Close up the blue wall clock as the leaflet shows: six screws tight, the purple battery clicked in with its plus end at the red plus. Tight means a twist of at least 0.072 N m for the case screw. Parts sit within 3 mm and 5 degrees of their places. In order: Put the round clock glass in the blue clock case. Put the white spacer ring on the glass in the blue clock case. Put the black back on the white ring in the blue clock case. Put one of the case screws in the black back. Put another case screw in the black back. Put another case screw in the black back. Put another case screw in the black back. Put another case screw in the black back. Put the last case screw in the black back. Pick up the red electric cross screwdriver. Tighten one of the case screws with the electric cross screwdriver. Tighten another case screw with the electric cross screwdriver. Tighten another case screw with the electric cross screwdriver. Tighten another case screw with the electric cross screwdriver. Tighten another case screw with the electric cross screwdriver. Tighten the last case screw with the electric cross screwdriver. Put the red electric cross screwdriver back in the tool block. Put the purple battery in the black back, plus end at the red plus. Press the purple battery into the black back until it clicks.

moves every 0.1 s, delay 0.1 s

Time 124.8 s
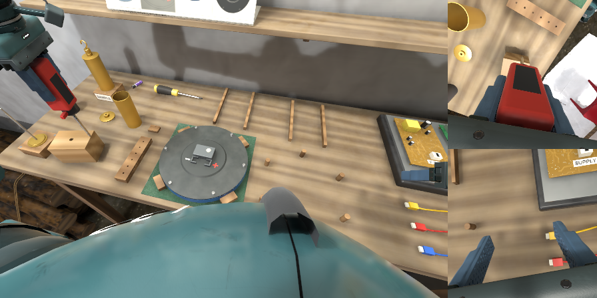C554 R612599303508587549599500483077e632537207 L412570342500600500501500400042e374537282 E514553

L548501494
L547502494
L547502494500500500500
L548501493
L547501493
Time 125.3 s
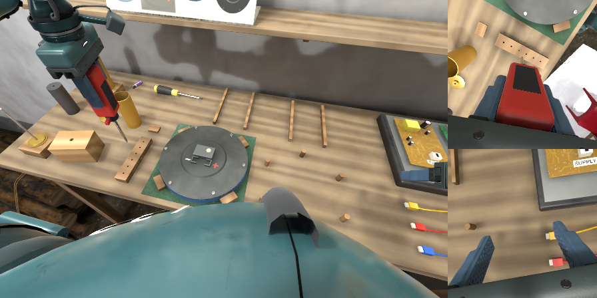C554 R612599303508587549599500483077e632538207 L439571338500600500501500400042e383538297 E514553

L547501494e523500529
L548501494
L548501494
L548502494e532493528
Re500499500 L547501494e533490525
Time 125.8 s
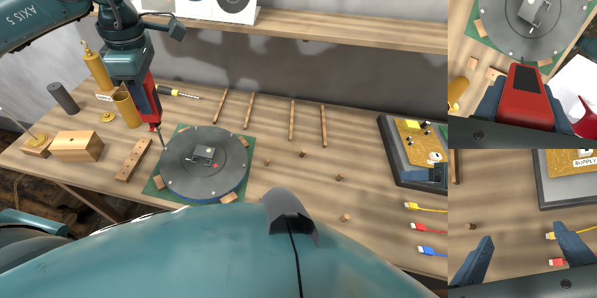C554 R612599303508587549599500483077e632537207 L465573335500600499501499400042e398538313 E514553

L547500494e535493523
L547501494e537489521
L548501494e540487519
L547501494
L548501494
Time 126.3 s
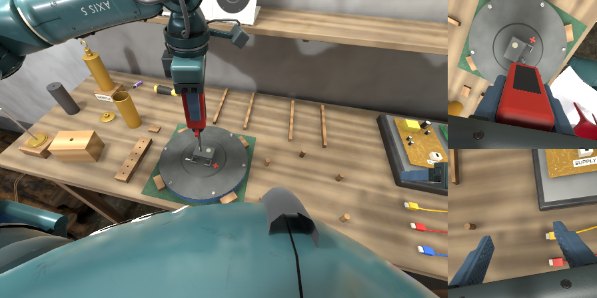C554 R612599303508587549599500483077e632538207 L491573331500600499501499400042e420532324 E514553

L546501494
L540505495
L531510496
L518515498
L507515499
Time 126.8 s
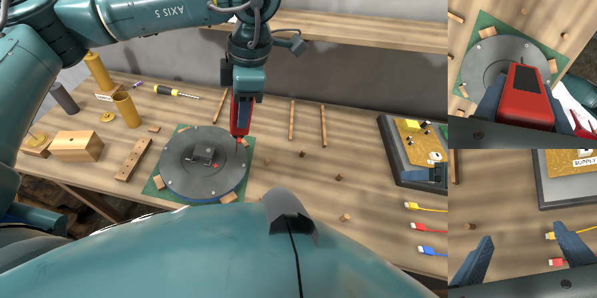C554 R612599303508587549599500483077e632537207 L512577328500600499501499400042e438534328 E514553

L501509499
L500502500
hold
hold
L500500499
L504502497
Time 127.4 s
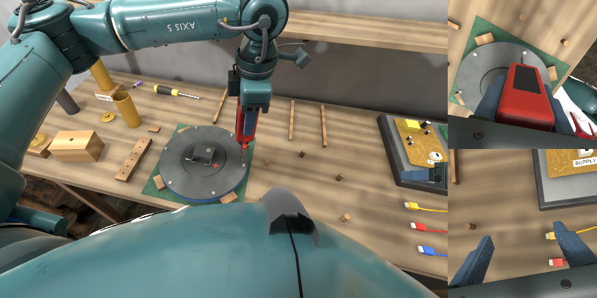C554 R612599303508587549599500483077e632537207 L513581328500600499501499400042e438535328 E514553

L508505496
L506506497501499500500
L502506499
L500506500500500500500
L500508501
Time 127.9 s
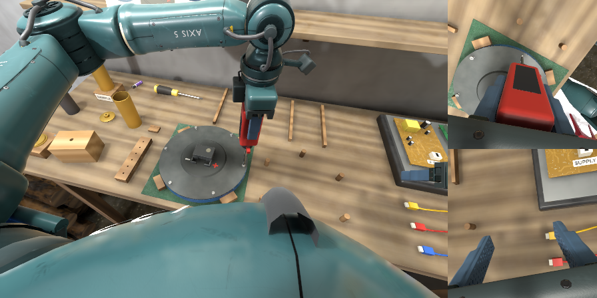C553 R612599303508587549599500483077e632538207 L515583327500600500502500400042e441536328 E514553

L500510501
hold
L499511500
hold
hold
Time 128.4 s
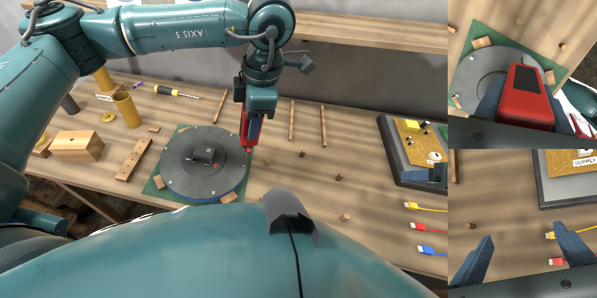C553 R612599303508587549599500483077e632538207 L515583327500600500502500400042e441536329 E514553

hold
hold
L499511501
hold
hold
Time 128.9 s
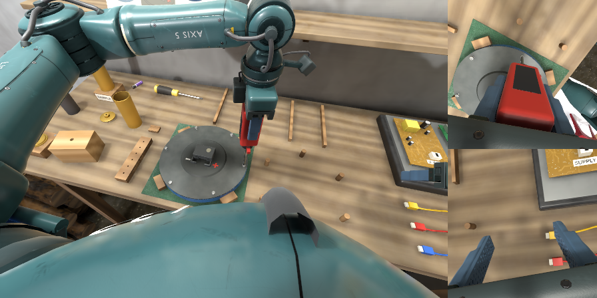C553 R612599303508587549599500483077e632538207 L515584327500600500502500400042e441537329 E514553

L499510501
hold
L499511501
hold
hold
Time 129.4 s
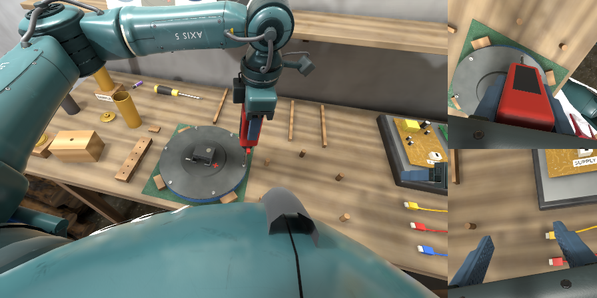C553 R612599303508587549599500483077e632538207 L515584327500600500502500400042e441537329 E514553

hold
hold
L499511500
hold
hold
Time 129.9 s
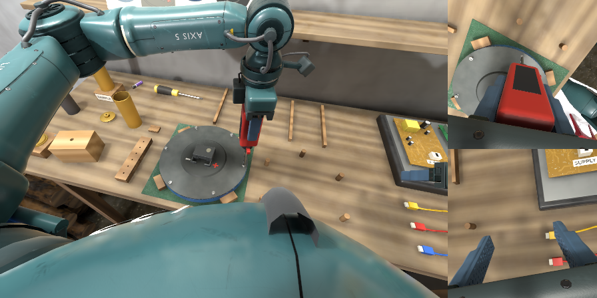C553 R612599303508587549599500483077e632538207 L515584327500600500502500400042e441537329 E514553

hold
L499511501
hold
hold
hold
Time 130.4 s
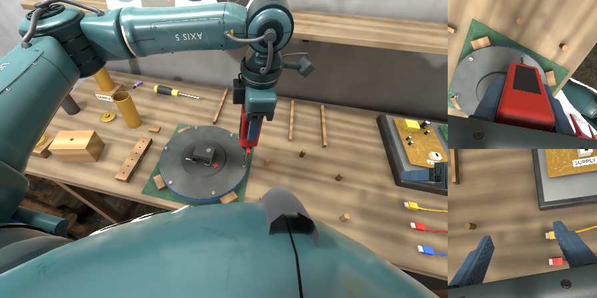C553 R612599303508587549599500483077e632538207 L515584327500600500502500400042e441537329 E514553

L499511500
hold
hold
L500511501
L500512501
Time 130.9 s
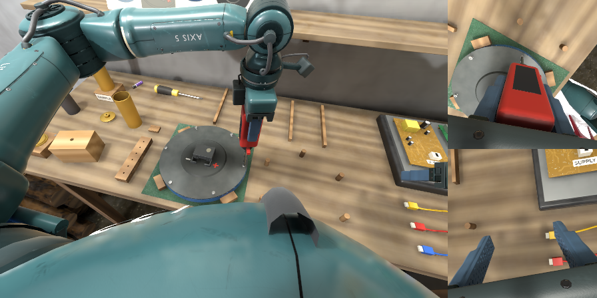C553 R612599303508587549599500483077e632538207 L515584327500600501504500400042e441537329 E514553

hold
L499511501
hold
hold
L499509500500499500500
L499506500500497500500
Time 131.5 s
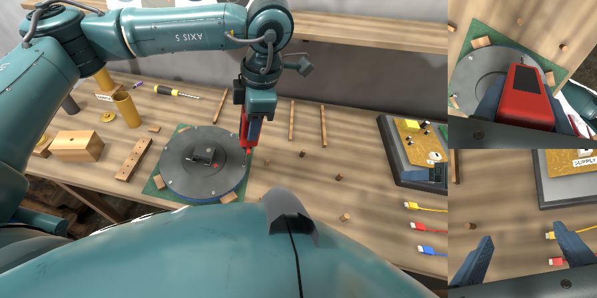C553 R612599303508587549599500483077e632538207 L515584327500600500505500400042e441537329 E514553

L499498500500497500500
L497489499
L488485489
L479487478500501500500
L471493472500502500500
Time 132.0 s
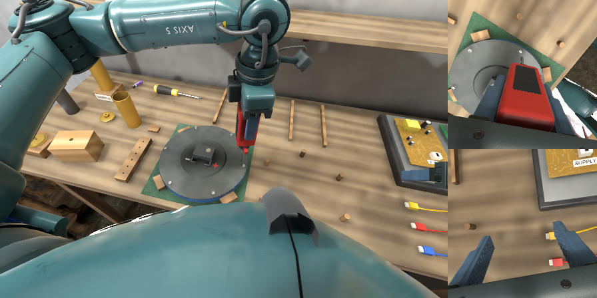C553 R612599303508587549599500483077e632537207 L510580322500600500507500400042e436535328 E514553

L468497470500503501500
L469498469
L471499471500502500500
L478499478500502500500
L484499485
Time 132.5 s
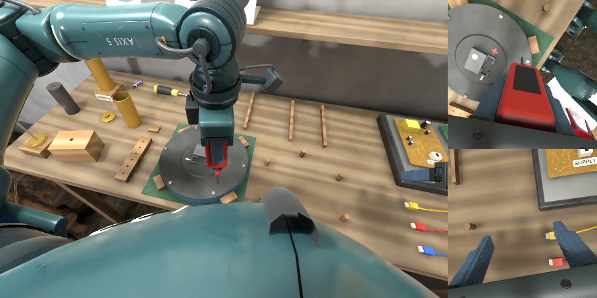C553 R612599303508587549599500483077e632537207 L495579307500600501503501400042e423535325 E514553

L492499492
hold
hold
hold
L502501500
L505504500
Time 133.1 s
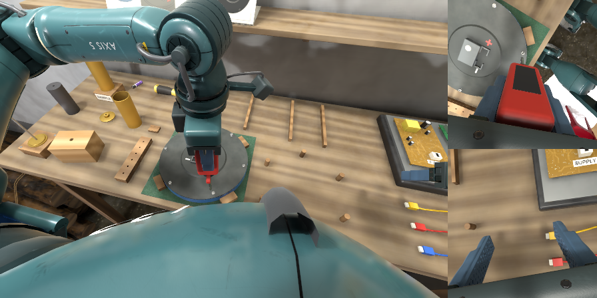C554 R612599303508587549599500483077e632537207 L493579305500600501502501400042e422535325 E514553

L505506500
L502506500
L500506500
L500506500
L500506500
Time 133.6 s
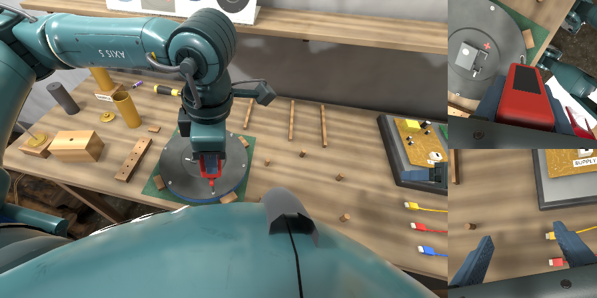C554 R612599303508587549599500483077e632538207 L494583305500600501502501400042e423537325 E514553

L500506500
L500508500
hold
L500509500
hold
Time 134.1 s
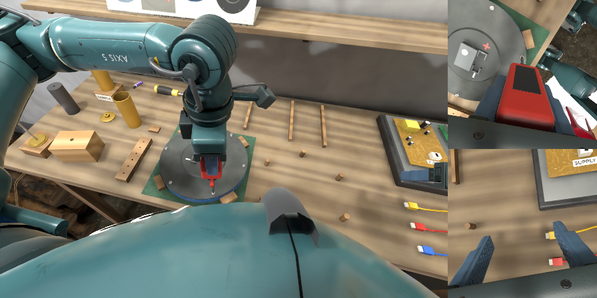C553 R612599303508587549599500483077e632538207 L495583306500600501503501400042e423538325 E514553

hold
hold
hold
hold
L499509501
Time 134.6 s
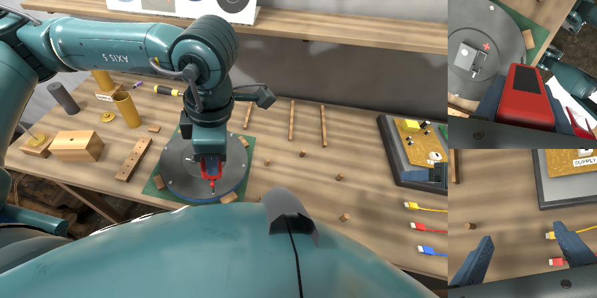C553 R612599303508587549599500483077e632538207 L495583306499600501502501400042e423538326 E514553

hold
hold
L500509500
hold
hold
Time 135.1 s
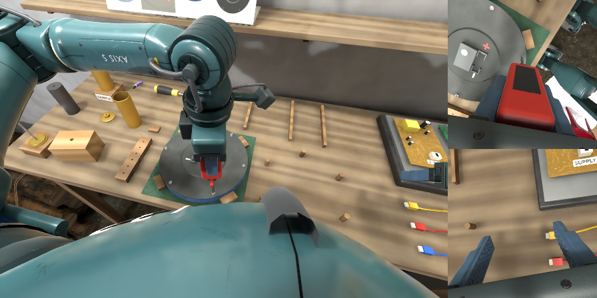C553 R612599303508587549599500483077e632538207 L495584306499600501503501400042e423538326 E514553

hold
hold
hold
L500509501
hold
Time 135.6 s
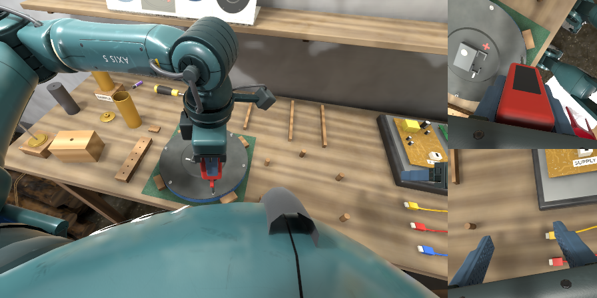C553 R612599303508587549599500483077e632538207 L495584306499600501502501400042e423538325 E514553

hold
L499509500
hold
hold
hold
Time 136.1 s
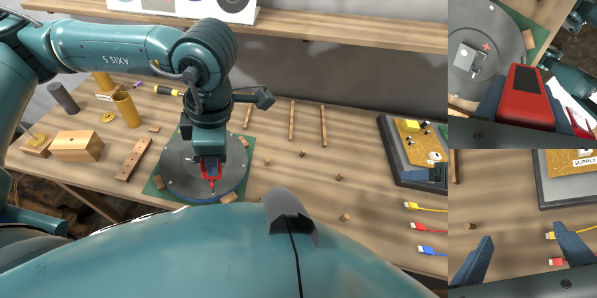C553 R612599303508587549599500483077e632538207 L494584306500600501503501400042e423538325 E514553

hold
L500508500
hold
L500509501499502500500
hold
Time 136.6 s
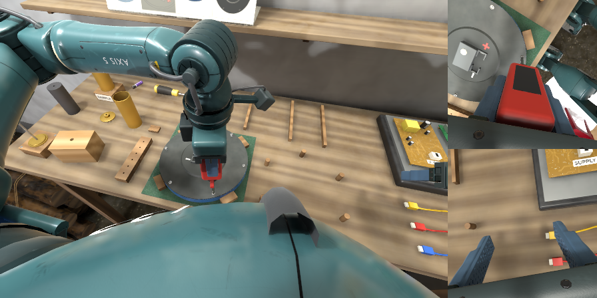C553 R612599303508587549599500483077e632538207 L495584306500600501504501400042e423538325 E514553

hold
hold
hold
L500507500500500500500
L500504500500497500500
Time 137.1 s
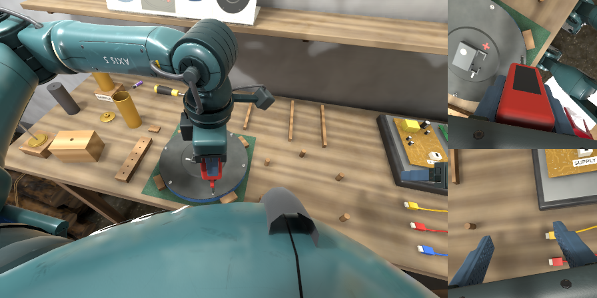C553 R612599303508587549599500483077e632538207 L495584306499600500505501400042e423538325 E514553

L499496500500497500500
L496487501
L484483504500500500500
L471488507500502500500
L461495509
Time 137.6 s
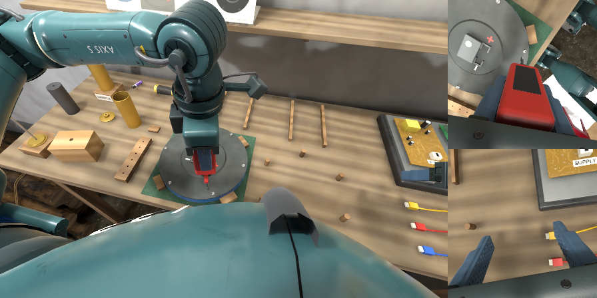C553 R612599303508587549599500483077e632537207 L488579307500600500506500400042e415536322 E514553

L457499510499503500500
L458499510499503500500
L461500510499503501500
L471500507500502501500
L480499505500501500500
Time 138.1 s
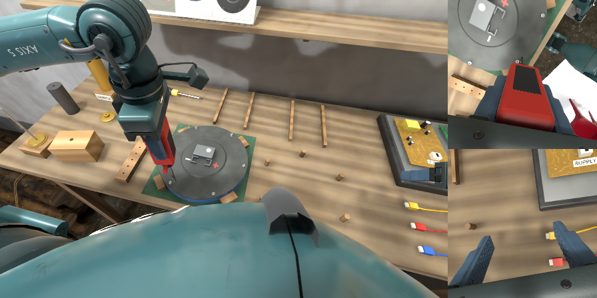C554 R612599303508587549599500483077e632537207 L467579312500600499502499400042e393537308 E514553

L490499503
hold
hold
hold
L501501500
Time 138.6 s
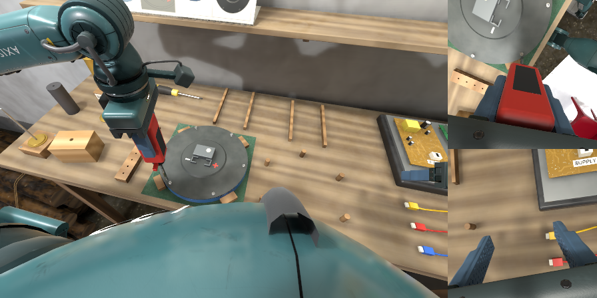C554 R612599303508587549599500483077e632537207 L464579313500600499501499400042e391538306 E514553

L502504501
L503506502
L502506501
L500506500
L500506500
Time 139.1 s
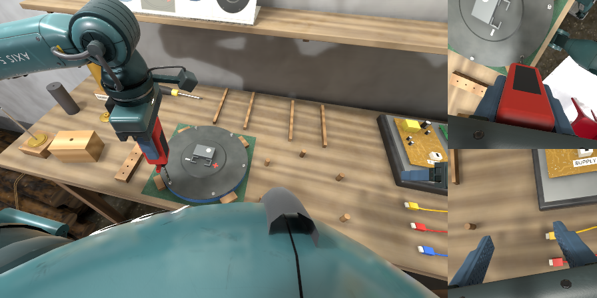C554 R612599303508587549599500483077e632537207 L465583314500600499501499400042e391539307 E514553

L500506500
L500506500
L500508500
hold
L500509500
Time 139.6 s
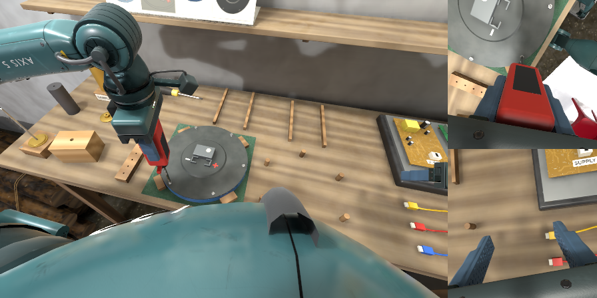C553 R612599303508587549599500483077e632538207 L465583314500600500501500400042e391539307 E514553

hold
hold
hold
hold
hold
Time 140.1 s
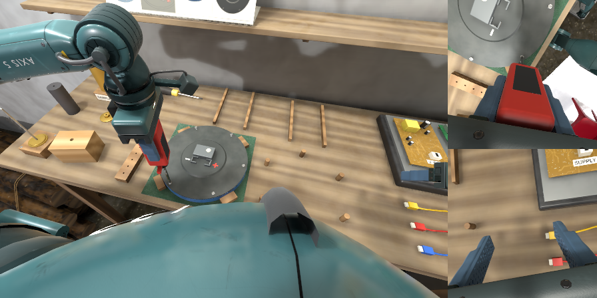C553 R612599303508587549599500483077e632538207 L465584314500600500501500400042e391539307 E514553

hold
L499509500
hold
hold
hold
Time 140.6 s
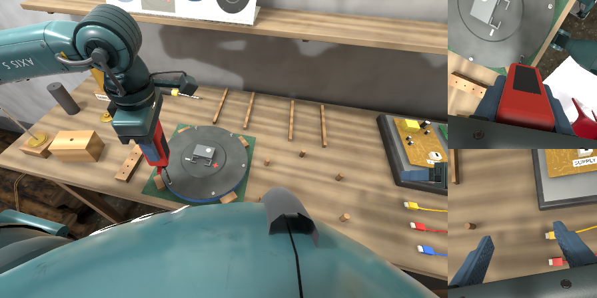C553 R612599303508587549599500483077e632538207 L465584314500600500501500400042e391540307 E514553

hold
L500509500
hold
hold
hold
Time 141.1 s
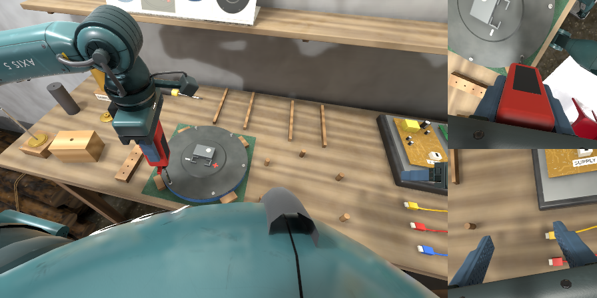C553 R612599303508587549599500483077e632538207 L465584314500600500501500400042e391540307 E514553

hold
hold
L500509500
hold
hold
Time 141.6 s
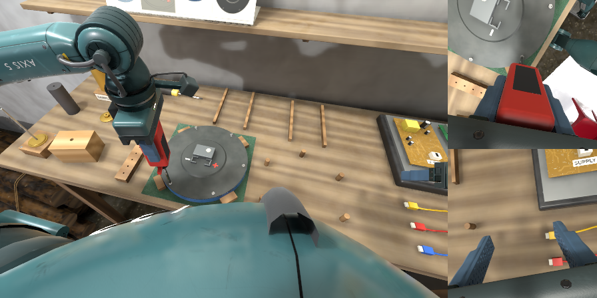C553 R612599303508587549599500483077e632538207 L465584314499600500501500400042e391540307 E514553

hold
L499508500
hold
L499509500
hold
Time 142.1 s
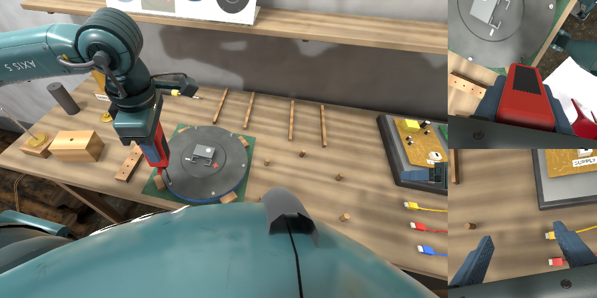C553 R612599303508587549599500483077e632538207 L465585314500600500503500400042e391540307 E514553

hold
hold
hold
hold
L500507500500500500500
L500504500500497500500
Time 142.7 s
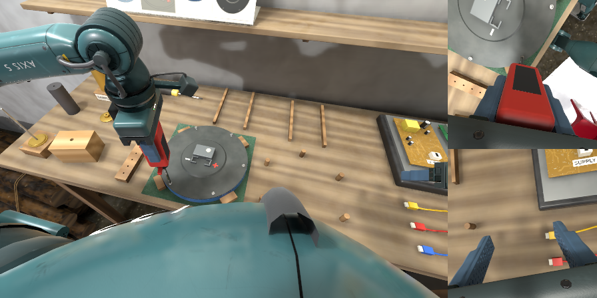C553 R612599303508587549599500483077e632538207 L465585314500600500504500400042e391540307 E514553

L500496500500497500500
L499488503
L495484514
L491488527500501500500
L488495537500502500500
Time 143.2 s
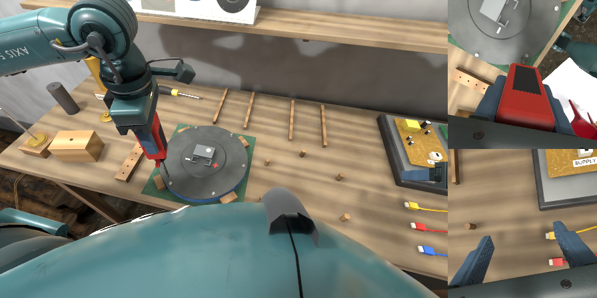C553 R612599303508587549599500483077e632537207 L463580320500600499506499400042e390538306 E514553

L487499541501503500500
L487500540
L488500538501502500500
L492500529
L494500520500501501500
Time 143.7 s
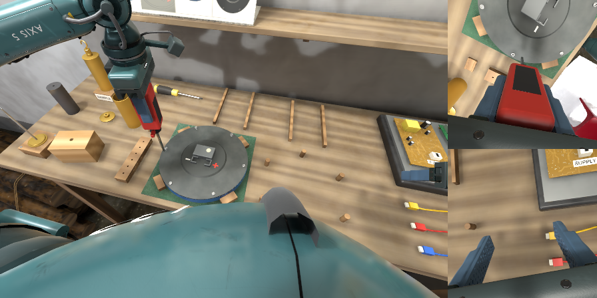C554 R612599303508587549599500483077e632537206 L457580340500600500502500400042e391539306 E514553

L497499510500501501500
hold
hold
hold
L501501500
L504504501
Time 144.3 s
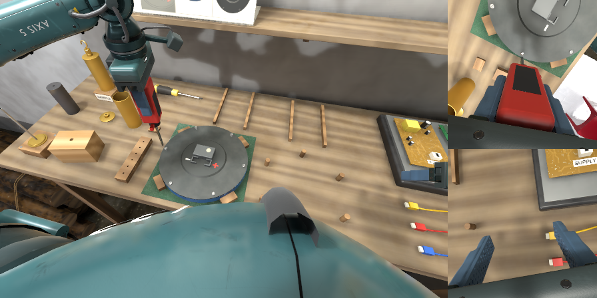C554 R612599303508587549599500483077e632537207 L456580342499600500501500400042e392539307 E514553

L504506501
L502506500
L500506500
L500506499
L500506500
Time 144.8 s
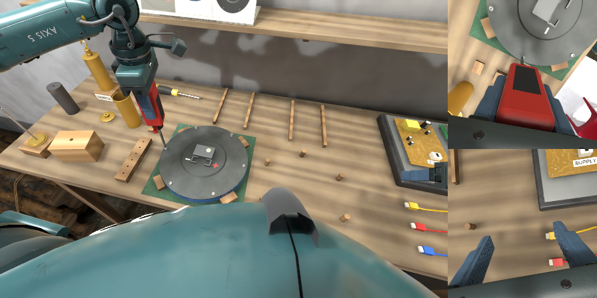C553 R612599303508587549599500483077e632537207 L457583343499600500501500400042e392540308 E514553

L500508500
L500510500
hold
L500511500
L499511500500500499500
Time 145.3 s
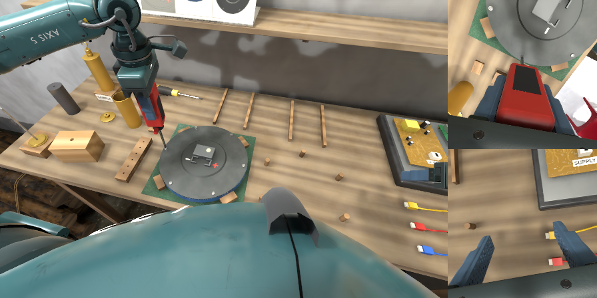C553 R612599303508587549599500483077e632538207 L457584343499600500501500400042e392541308 E514553

hold
L500511501
L500511501
hold
L500511500
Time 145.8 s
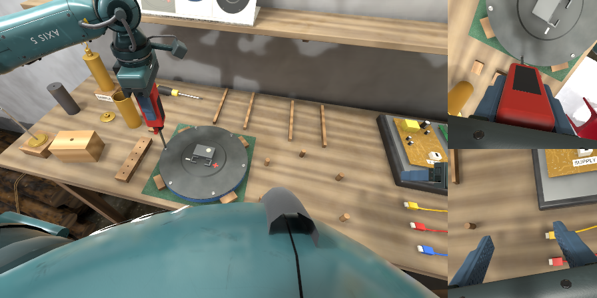C553 R612599303508587549599500483077e632538207 L457584343499600500502500400042e392541308 E514553

hold
L500511500
hold
hold
L500511501
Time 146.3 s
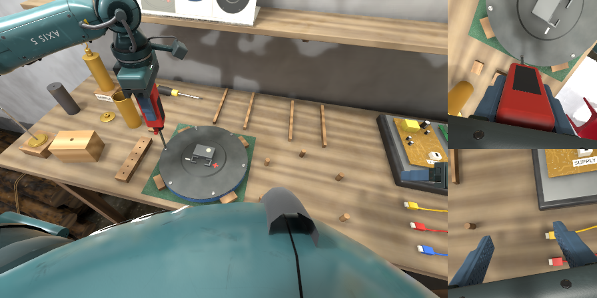C553 R612599303508587549599500483077e632538207 L457584343499600500502500400042e392541308 E514553

hold
L500511500
L500511500
hold
L499511501
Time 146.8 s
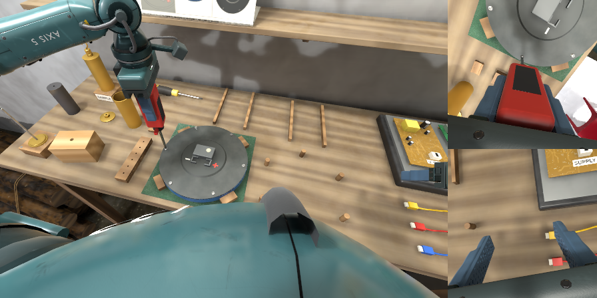C553 R612599303508587549599500483077e632538207 L457584343499600500502500400042e392541308 E514553

hold
L500511501
L500511500
L500511500
hold
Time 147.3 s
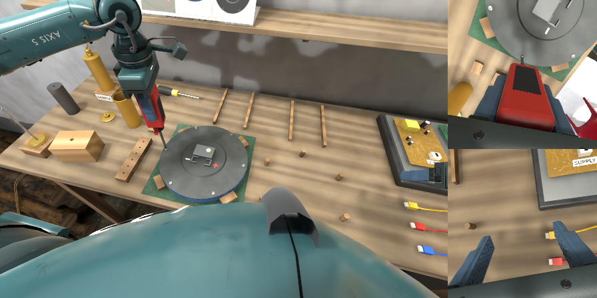C553 R612599303508587549599500483077e632538207 L457584343499600500502500400042e392541308 E514553

hold
L500511501
hold
hold
hold
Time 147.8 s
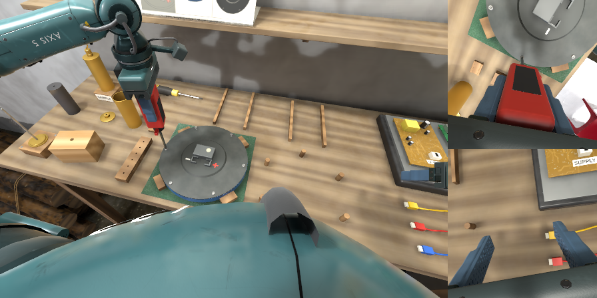C553 R612599303508587549599500483077e632538207 L457585343499600500503500400042e392541308 E514553

hold
hold
hold
L499509500500500499500
L499506500500497499500
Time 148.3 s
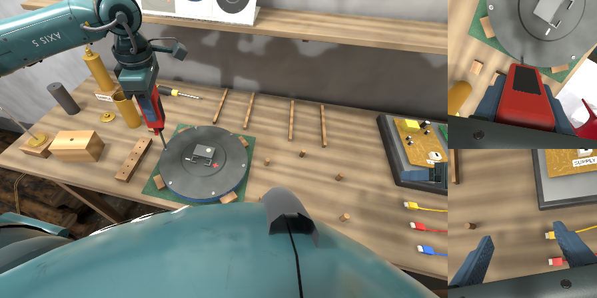C553 R612599303508587549599500483077e632538207 L457585343499600500504500400042e392541308 E514553

L500499501500497499500
L502491502500498500500
L510486511501500500500
L519487520501501500500
L525493527500502500500
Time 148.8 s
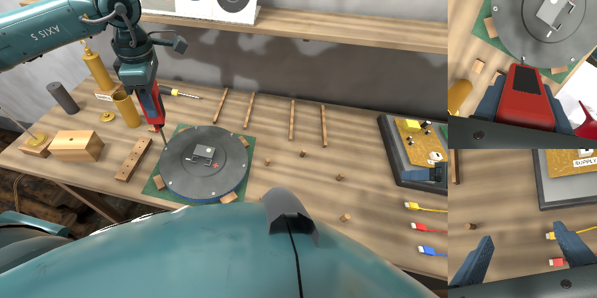C553 R612598303508587549599500483077e632537207 L460581346500600500507500400042e397540312 E514553

L528498532500503499500
L528500531501503499500
L526500528501502500500
L521500522501501500500
L514500515501501500500
